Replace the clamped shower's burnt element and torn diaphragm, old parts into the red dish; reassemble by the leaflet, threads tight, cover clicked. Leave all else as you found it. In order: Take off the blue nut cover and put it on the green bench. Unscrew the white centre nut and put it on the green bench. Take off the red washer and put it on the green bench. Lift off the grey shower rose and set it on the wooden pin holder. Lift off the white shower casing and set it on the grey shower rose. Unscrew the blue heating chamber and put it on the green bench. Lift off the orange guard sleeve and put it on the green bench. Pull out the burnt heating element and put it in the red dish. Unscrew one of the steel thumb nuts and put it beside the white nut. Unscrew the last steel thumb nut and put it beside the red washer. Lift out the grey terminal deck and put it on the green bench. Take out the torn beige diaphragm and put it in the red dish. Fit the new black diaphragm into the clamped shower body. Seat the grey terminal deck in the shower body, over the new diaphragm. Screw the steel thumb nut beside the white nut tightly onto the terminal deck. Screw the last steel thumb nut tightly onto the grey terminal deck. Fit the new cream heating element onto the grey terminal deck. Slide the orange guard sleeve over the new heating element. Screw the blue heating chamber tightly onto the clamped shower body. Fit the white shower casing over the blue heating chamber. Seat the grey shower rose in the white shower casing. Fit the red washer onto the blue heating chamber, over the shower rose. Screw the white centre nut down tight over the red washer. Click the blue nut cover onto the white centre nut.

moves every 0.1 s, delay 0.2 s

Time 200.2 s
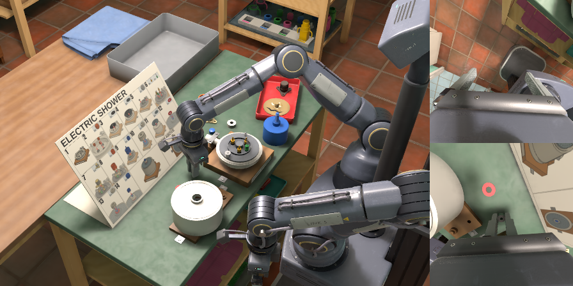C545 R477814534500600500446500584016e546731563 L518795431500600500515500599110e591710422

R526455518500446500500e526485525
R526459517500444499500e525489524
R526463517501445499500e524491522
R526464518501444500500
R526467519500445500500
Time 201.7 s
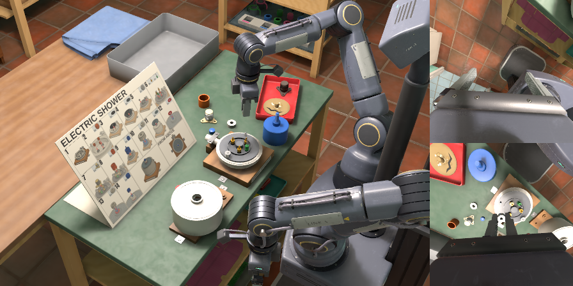C545 R517784562500600500527500404016e586724600 L519795431500600500515500599110e591710422

R500522500
R500518499
R501510500500500500500
R501503500
hold
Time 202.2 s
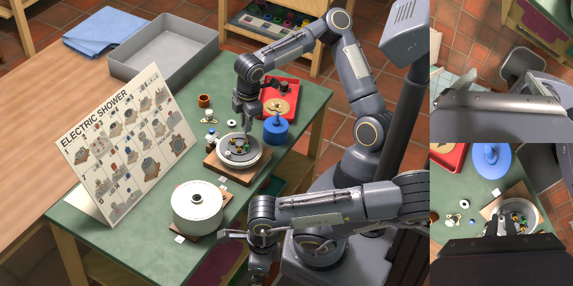C545 R517798562500600500542500409016e582732605 L518795431500600500515500599110e592710422

hold
R500500500
R500501500
hold
R501501500
R501501500
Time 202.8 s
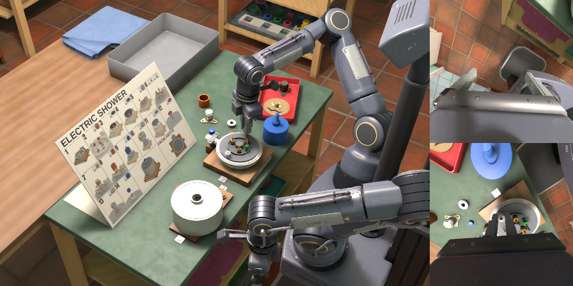C545 R517798562500600500542500409016e582732605 L518795431500600500515500599110e592710422

R501502500
hold
R501501499
R501502499
R501504500
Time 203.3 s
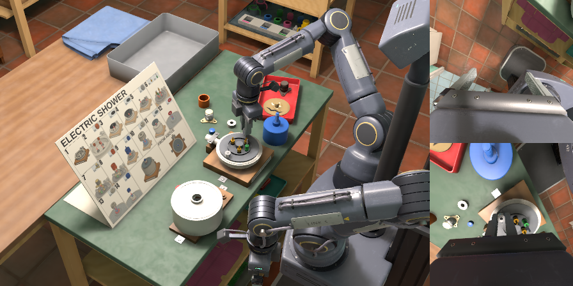C545 R517799562500600500542500409016e582732605 L518795431500600500515500599110e592710422

R501505500
R501505500
R501504500
hold
hold
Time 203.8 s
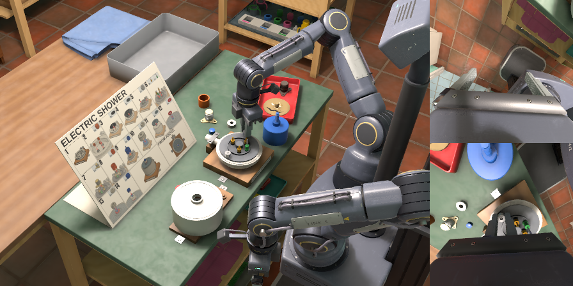C545 R517802562500600500542500409016e582733605 L518795431500600500515500599110e592710422

R500500500500525500500
R500500500500550501500
R500500500500561501500e504484489
R500500500500563500500
R500500500500563500500
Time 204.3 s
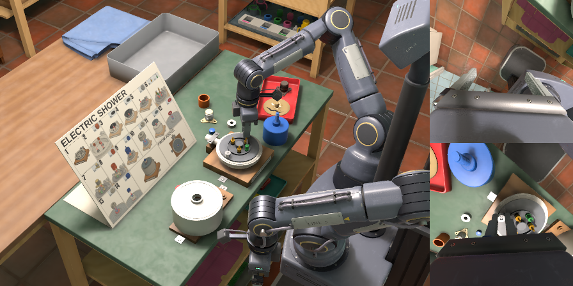C545 R517802562500600500488500401016e583728602 L518795431500600500515500599110e592710422

R500500500500563501500
R500500500500562500500e503485487
R501500501500563500500
R501500501500563500500
R501500501500562500500
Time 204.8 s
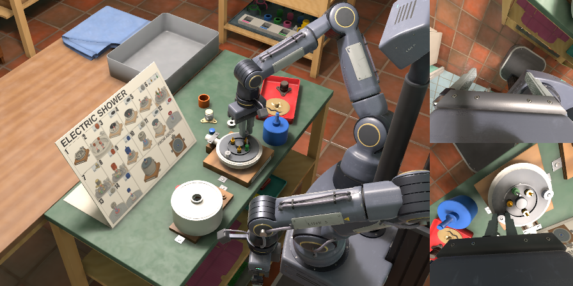C545 R517802562500600500405500468016e584720595 L518795431500600500515500599110e592710422

R501500501500563500500e501488487
R501500501500563500500
R501500501500563500500
R501500501500563500500
R502500500500562500500
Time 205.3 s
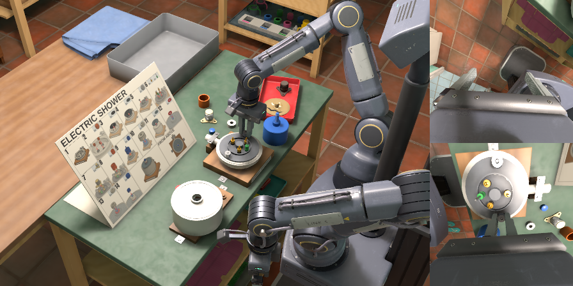C545 R517802562500600500431500572016e585713588 L518795431500600500515500599110e591710422

R502500500500563500500e501492487
R502500500500563500500
R502500500500563500500
R502500500500562500500
R502500500500562500500
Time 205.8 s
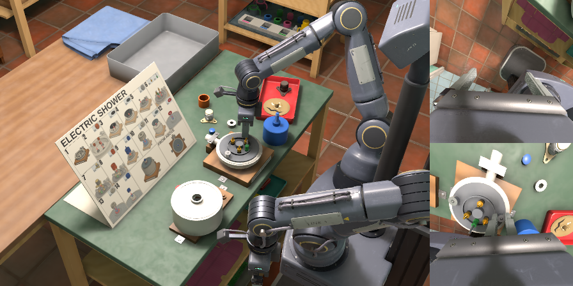C545 R517802562500600500534500594016e585709580 L518795431500600500515500599110e591710423

R502500500500562500500
R502500499500563500500
R502500499500562500500e500495490
R501500499499561500500
R501500499500563501500
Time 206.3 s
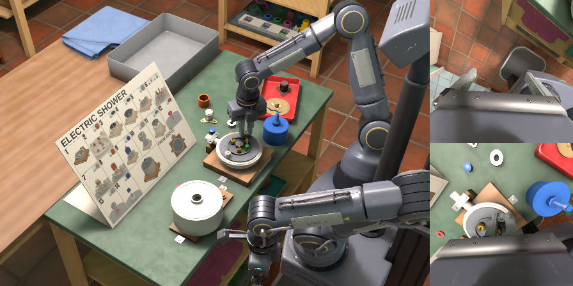C545 R517802563500600501598500521016e585706574 L518795431500600500515500599110e591710423

R501500499500562501500
R501500499500562500500
R501500499500559500511
R501500499500539501500
hold
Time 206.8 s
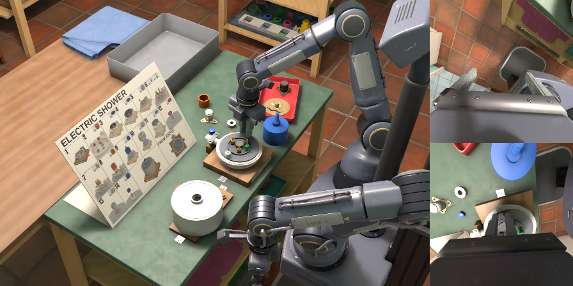C545 R517802562500600500553500415016e584703566 L518795431500600500515500599110e591710423

R501499500500502500500
R500499500
hold
hold
hold
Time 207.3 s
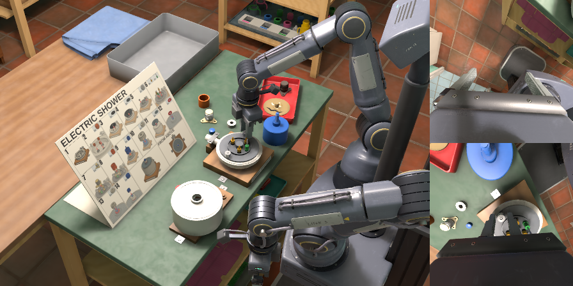C545 R517802562500600500542500409027e584702565 L518795431500600500515500599110e591710422

R501500500500475500500
R501500500500450500500
R501499501500438500500
R501499501500437500500e502506518
R501499500500438500500
R501500500500438500500
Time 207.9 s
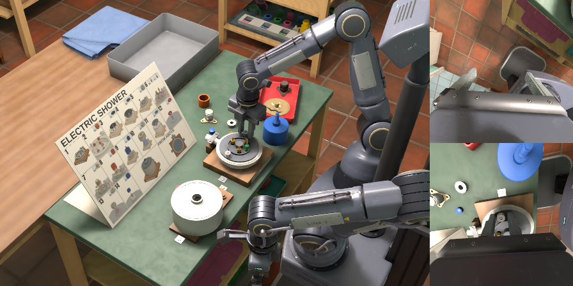C545 R517802562500600501590500456027e585704570 L518795431500600500515500599110e591710422

R500500500500438500500
R500500500500438499500
R501499500500438499500
R501499500500438500500
R501499500500438500500
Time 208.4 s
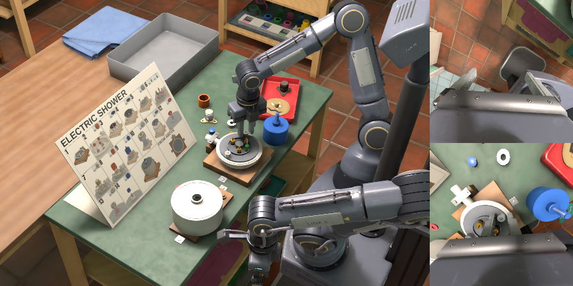C545 R517802562500600500585500553027e585706576 L518795431500600500515500599110e591710422

R501500500500438500500e500509516
R500500500500439500500
R501500500500437500500
R501499499500437500500
R501499500500436500500
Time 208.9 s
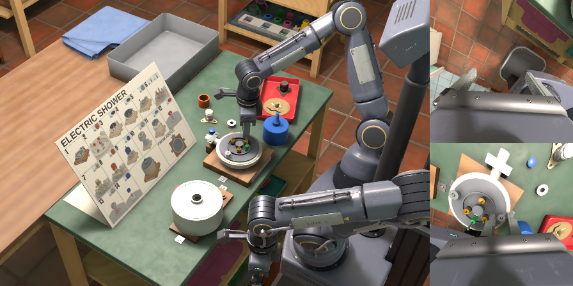C545 R517802562500600500480500598027e585711585 L518795431500600500515500599110e591710422

R501499500500437500500e499512516
R500500500500438500500
R501500500501439500500
R501499500501438500500
R501499500500438500500e498515515
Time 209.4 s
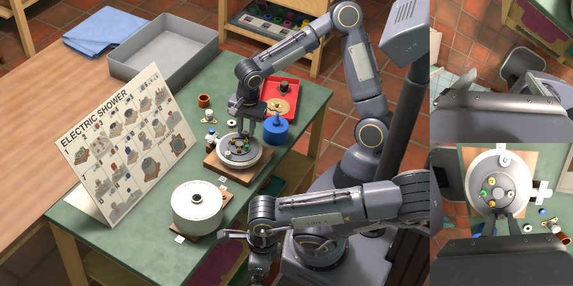C545 R517802562500600500403500523027e585717592 L518795431500600500515500599110e591710422

R500500500500437500500
R500500500500438500500
R501499499500437500500
R501499500500438500500e497518515
R501500500500437500500
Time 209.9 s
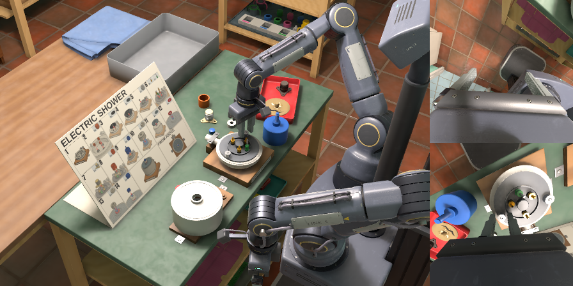C545 R517802562500600500437500423027e584724599 L518795431500600500515500599110e592710422

R501500500500438500500
R501500500500441500473
R501500500500462500500
R500499500500485500500
hold
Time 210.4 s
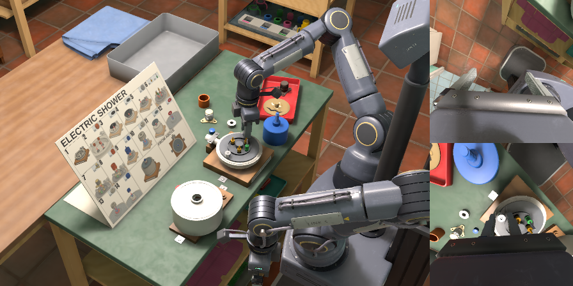C545 R517802562500600500537500407027e582733605 L518795431500600500515500599110e592710422

hold
hold
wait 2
R500499500500525500500e501494497
R501499500500550500500
R500499500500562500500
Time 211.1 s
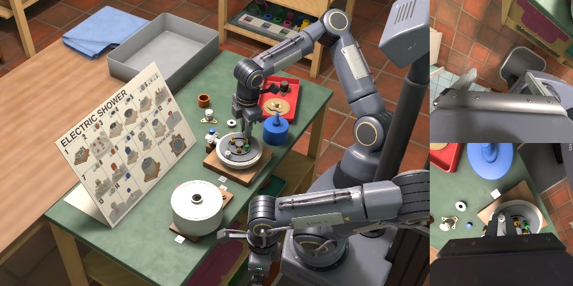C545 R517802562500600500543500409016e582733605 L518795431500600500515500599110e592710422

R500499500500563500500e504483487
R500499500500564500500
R500499500500564500500
R501499500500563500500
R501499500500562500500e503486487
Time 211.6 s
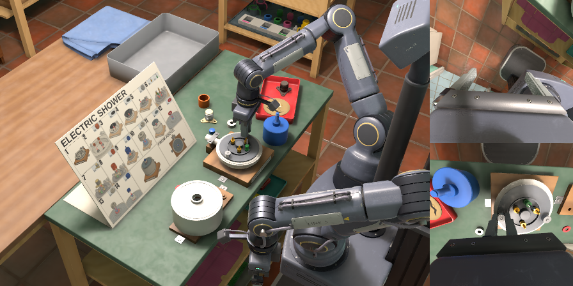C545 R517802562500600500437500423016e584723598 L518795431500600500515500599110e591710422

R501499501500563500500
R501499501500563500500
R501499501500563500500
R501499501500563500500
R501499501500562500500e500490487
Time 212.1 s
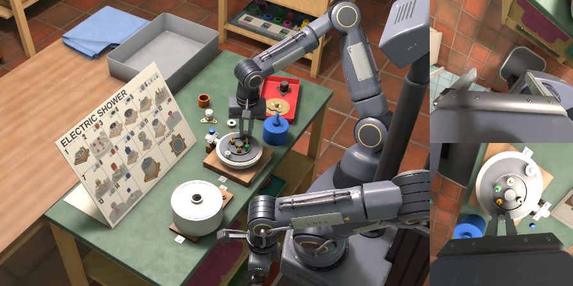C545 R517802562500600500401500512016e585717592 L518795431500600500515500599110e591710422

R501499500500563500500
R502499500500563500500
R502499500500563500500
R502500500500563500500
R502500500500563500500
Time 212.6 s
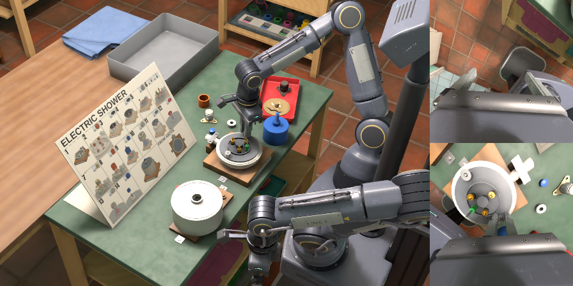C545 R517802562499600500468500595016e585711585 L518795431500600500515500599110e591710423

R502500500499562500500e500494489
R502500500499563500500
R502500500499563500500
R502500500500562500500
R502500499500563500500
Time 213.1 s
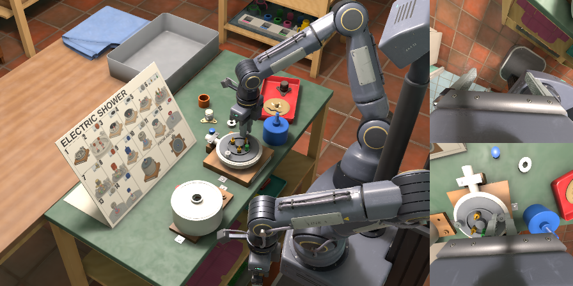C545 R517802562500600500579500562016e585706576 L518795431500600500515500599110e591710423

R501500499500562500500
R501500499500563500500e500496489
R501500499500563500500
R501500499499563500500
R501500499500559501511
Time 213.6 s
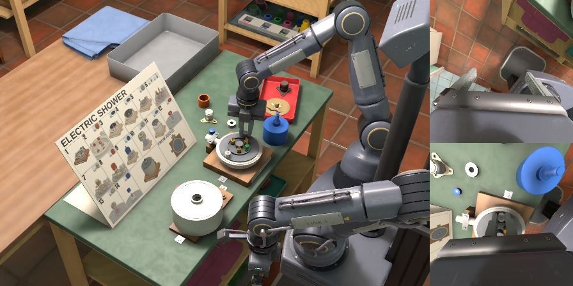C545 R517802562500600501590500456016e584704569 L518795431500600500515500599110e591710423

R501500500500537501500
hold
R501500500500502500500
R500499500500500500500
hold
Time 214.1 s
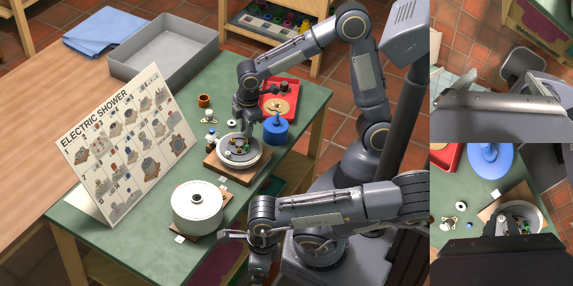C545 R517802562500600500542500409027e584703565 L518795431500600500515500599110e592710422

hold
hold
R501500500500475500500
R501500500500450500500
R501500500500439500500
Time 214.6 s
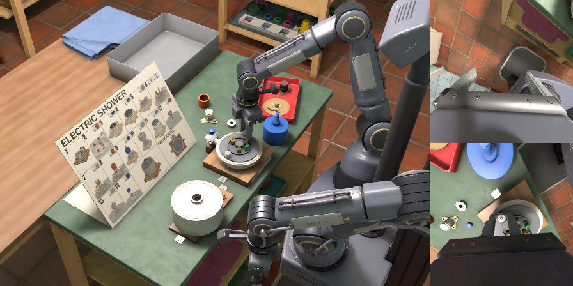C545 R517802562500600500553500415027e584703566 L518795431500600500515500599110e591710422

R501499500500438500500
R501499500500437500500
R501500500500438500500e501507516
R501500500500437500500
R501500501500437500500
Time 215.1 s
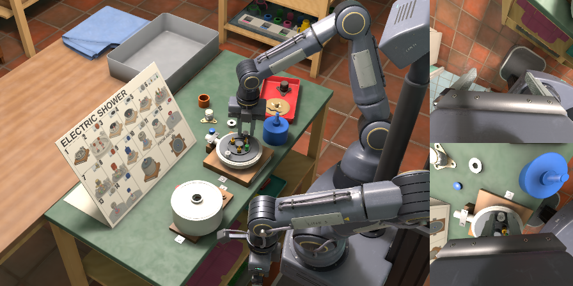C545 R517802562500600500599500510027e585705573 L518795431500600500515500599110e591710422

R500499500500439500500
R500499500500438500500
R501499500501439500500
R501500500501438500500e499509516
R501500500500437500500
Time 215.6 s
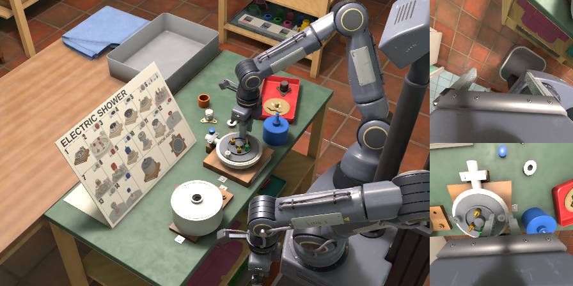C545 R517802562500600500545500590027e585708579 L518795431500600500515500599110e592710422

R501500501500437500500
R501500500500437500500
R501500499501437500500
R500499500501438500500
R500499500500438500500e498513516
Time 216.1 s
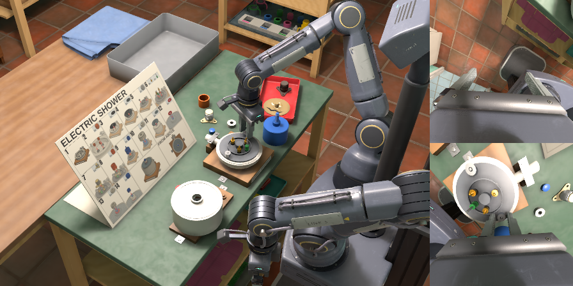C545 R517802562500600500438500579027e585712586 L518795431500600500515500599110e591710422

R501500500500437499500
R501500500500437500500
R501499499500437500500
R501499500500438500500
R500500500500438500500e497517515
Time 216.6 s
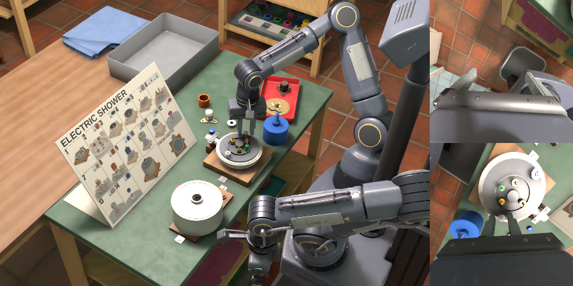C545 R517802562500600500406500467027e584720595 L518795431500600500515500599110e591710422

R501500500500438500500
R501500500500437500500
R501499500500437500500e496518514
R500500500500438500500
R500500500500442501473
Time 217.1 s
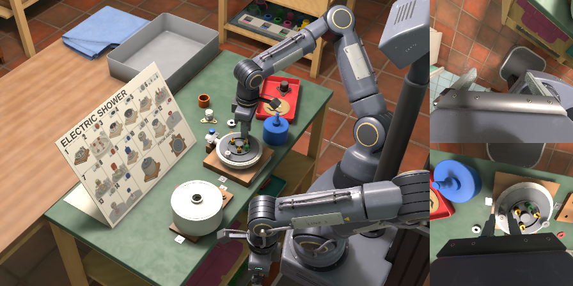C545 R517802562500600500488500401027e583729602 L518795431500600500515500599110e592710422

R501500500500463501500
R501499499500486500500
R501499499
hold
hold
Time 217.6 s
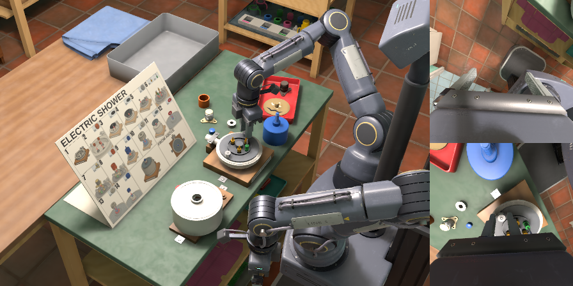C545 R517802562500600500543500409016e582733605 L518795431500600500515500599110e592710422

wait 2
R501500500500525500500e501495497
R501500500500550500500
R501500500500562500500
R501500500500562500500
R501500500500561500500e503484488
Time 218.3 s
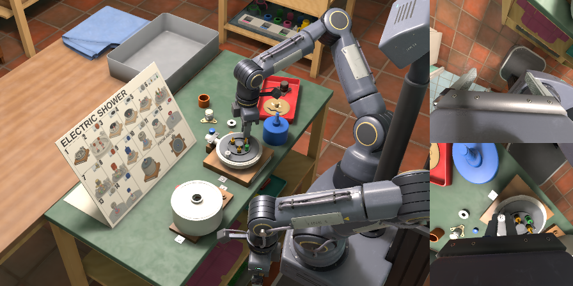C545 R517802562500600500498500400016e583728602 L518795431500600500515500599110e591710422

R501500500500563500500
R501500500500563500500
R501500500500562500500
R501500500500563500500e502488487
R501500500500563500500
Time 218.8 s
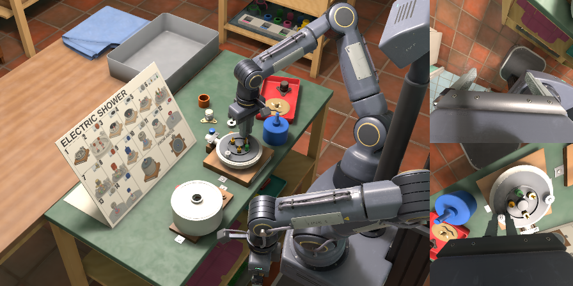C545 R517802562500600500410500457016e584720595 L518795431500600500515500599110e591710422

R501500500500562500500
R501500500500562500500
R501500500500563500500
R501500500500562500500
R501500500500564500500e501491488
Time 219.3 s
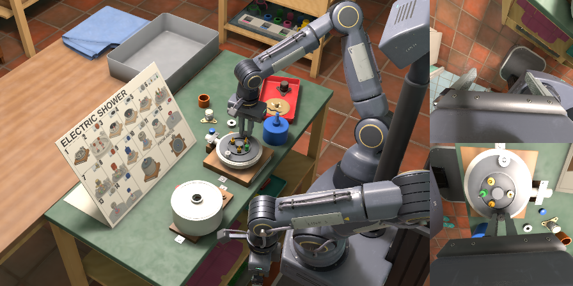C545 R517802562500600500416500554016e585715589 L518795431500600500515500599110e592710422

R501500500500563500500
R501500500500563500500
R501501500500564500500
R501501500500563501500
R501501500500563501500
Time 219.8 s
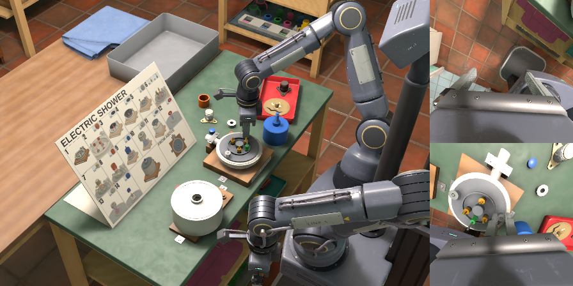C545 R517802562500600500512500599016e585710582 L518795431500600500515500599110e591710422

R501501500500563500500e500495489
R501501500500563500500
R501501500500562500500
R501501500500562500500
R501501500500563500500
